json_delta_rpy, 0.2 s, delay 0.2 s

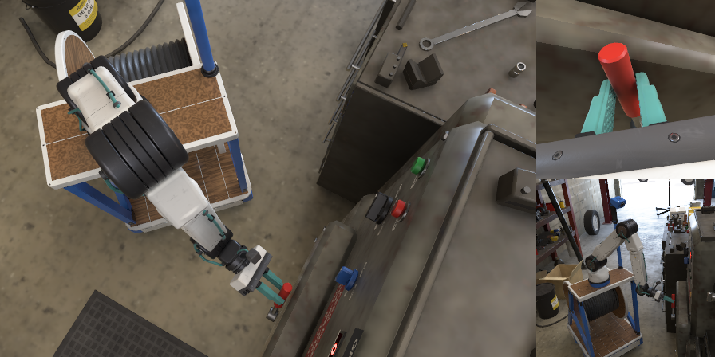R 779 245 815, 78 55 -31, 62 -62 47, 24. Camera 787 211 1862, -28 8 -96, 29 96 0

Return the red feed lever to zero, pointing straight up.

{"arm": {"position": {"x": 10.7, "y": -11.0, "z": 3.8}, "rotation": {"roll": 5.7, "pitch": 5.6, "yaw": 0.3}, "grip": 0.00}}
